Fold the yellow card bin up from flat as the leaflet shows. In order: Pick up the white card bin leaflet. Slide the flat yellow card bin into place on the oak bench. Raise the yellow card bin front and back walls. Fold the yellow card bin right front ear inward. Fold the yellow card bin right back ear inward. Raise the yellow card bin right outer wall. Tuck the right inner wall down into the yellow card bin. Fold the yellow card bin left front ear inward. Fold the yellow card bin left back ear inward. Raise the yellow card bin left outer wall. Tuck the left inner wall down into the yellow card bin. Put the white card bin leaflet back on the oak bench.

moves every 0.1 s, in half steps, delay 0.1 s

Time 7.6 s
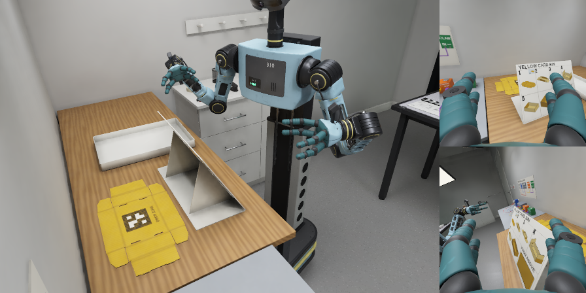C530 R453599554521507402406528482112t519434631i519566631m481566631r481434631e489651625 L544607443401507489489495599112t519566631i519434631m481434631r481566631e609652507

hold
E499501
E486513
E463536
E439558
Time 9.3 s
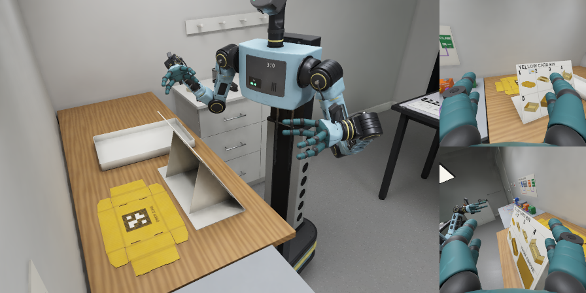C530 R452599550523513404406526480101t519442632i519559632m481559632r481441632e482649626 L544607443401507490489495599112t519566631i519434631m481434631r481566631e609652507

R492502406537480521500t500511499i500490499m500490499r500510499
R494502403539480522500t500511500i500489500m500489500r500511500
R494504403540480523500t500511500i500489500m500489500r500511500
R494504403540482523500t500505500i500495500m500495500r500505500e385404443
R493504405540482523500t500504500i500496500m500496500r500504500e402408417
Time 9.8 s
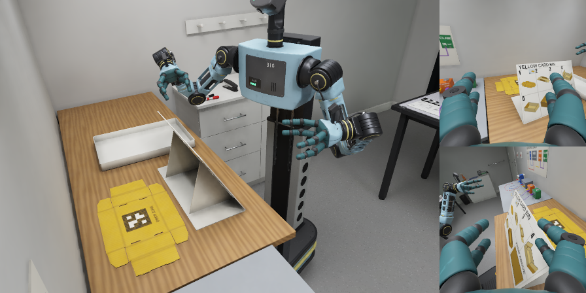C530 R451600530534542416406520471070t519458631i519544631m481544631r481456631e454631621 L544607443401507489489495599112t519566631i519434631m481434631r481566631e609652507

R493504405538482524500
R494504403538482524500t500507500i500490500m500490500r500510500
R495506401538480524500t500502500i500497500m500497500r500503500
R501514401538480524500t500499500i500499500m500499500r500501500
R507524403538480524500
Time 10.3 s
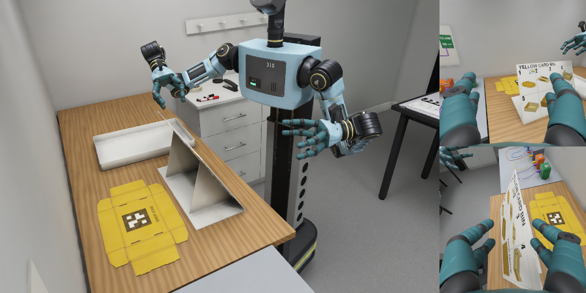C530 R449603510537569438409515462058t519463631i519538631m481538631r481462631e441615596 L544607443401507489489495599112t519566631i519434631m481434631r481566631e609652507

R515540415534484522500
R521550433527486518500
R521550454518490514500
R518542473511494509500
R512528486
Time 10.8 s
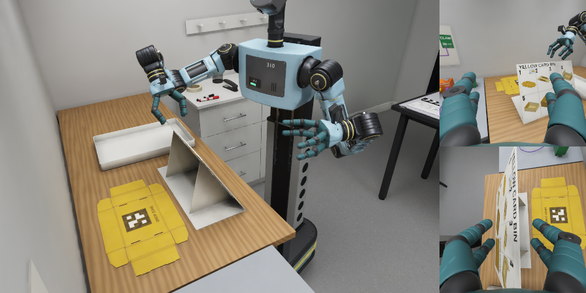C530 R452612495534585459412513455062t519461631i519539631m481539631r481461631e443608580 L544607442401507489489495599112t519566631i519434631m481434631r481566631e609652507

hold
hold
hold
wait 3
R502498505
hold
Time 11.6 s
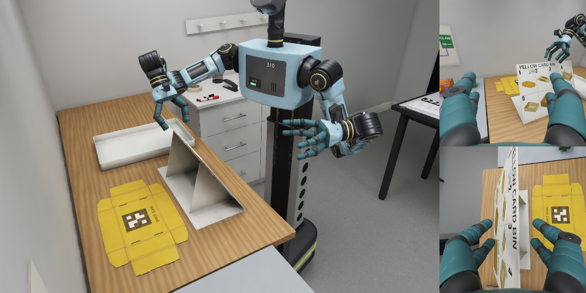C530 R452615493533586460412513455062t519461631i519539631m481539631r481461631e443609579 L544607442401507490489495599112t519566631i519434631m481434631r481566631e609651507

hold
hold
hold
R507518494t500505500i500495500m500495500r500505500
R515538484
R522554477t500505500
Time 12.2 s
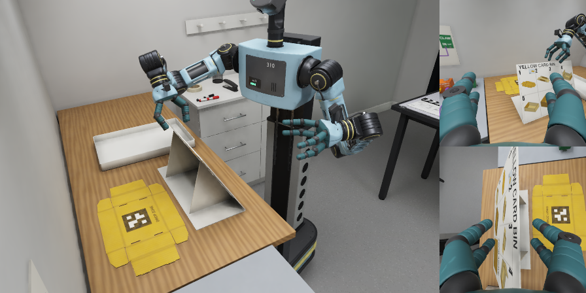C530 R453616493533586460412513455058t519463631i519537631m481537631r481463631e443610579 L544607442401507490489495599112t519566631i519434631m481434631r481566631e609651507

R525558476t500505500i500495500m500495500r500505500
R521550480t500505499i500492499m500492499r500508499e515526489
R517540485t500502500i500497500m500497500r500503500
R510522491
hold
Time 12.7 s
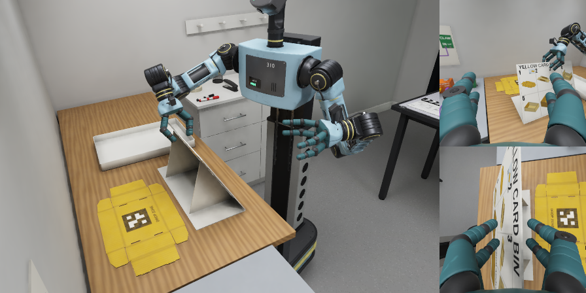C530 R457627488533586460412513455045t519469631i519530631m481530631r481470631e446615578 L544607442401507490489495599112t519566631i519434631m481434631r481566631e609651507

Ri500501500m500501500r500499500
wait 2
Rt500505500i500495500m500495500r500505500
hold
Rt500505500i500495500m500495500r500505500
Rt500505500i500494500m500494500r500506500
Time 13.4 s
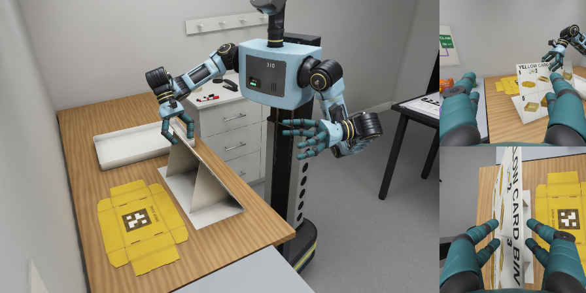C530 R457627488533586460412513455039t519472631i519528631m481528631r481472631e446615578 L544607442401507490489495599112t519566631i519434631m481434631r481566631e609652507

Rt500505500i500494500m500494500r500506500
Rt500505500i500494500m500494500r500506500
Rt500505500i500494500m500494500r500506500
Rt500505500i500494500m500494500r500506500
Rt500505500i500494500m500494500r500506500
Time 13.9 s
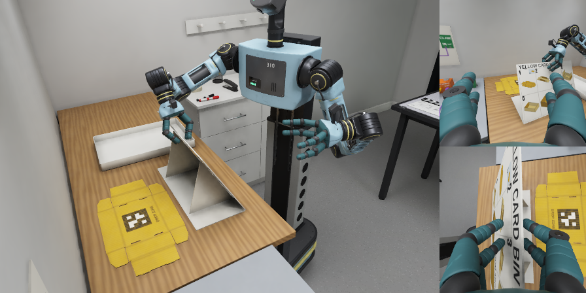C530 R457627488533586460412513455024t519480631i519520631m481520631r481480631e446615578 L544607442401507490489495599112t519566631i519434631m481434631r481566631e609652507

Rt500505500i500494500m500494500r500506500
Rt500505500i500494500m500494500r500506500
Rt500505500i500494500m500494500r500506500
Rt500505500i500494500m500494500r500500499
Rt500505500i500499500m500494500r500500499
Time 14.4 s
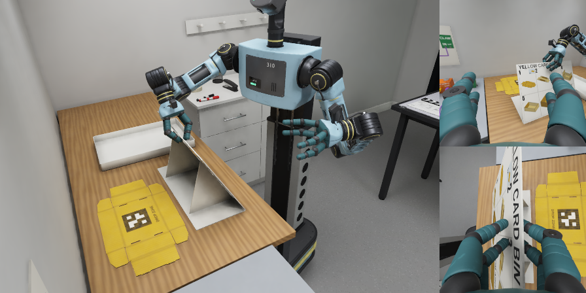C530 R458627488533586460412513455009t519487631i519512632m481511631r481486632e446615578 L544607442401507490489495599112t519566631i519434631m481434631r481566631e609651507

Rt500505500m500494500
Rt500505500i500500499
Rt500502499i500495498m500497498r500504498
Rt500508496i500484493m500488493r500515494
Rt500515491i500473485m500477485r500526487
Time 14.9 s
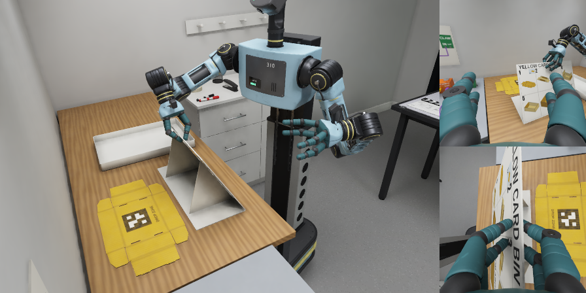C530 R458627488533586460412513455002t519493631i519511631m481505631r481486631e446615578 L544607442401507490489495599112t519566631i519434631m481434631r481566631e609652507

Rt500519488i500467479m500472480r500532481
R502496505499500502500t500517489m500474481r500531482
R506494507499500504500t500516490
R510492508498500506500
R511492509498498506500t500515491r500529483
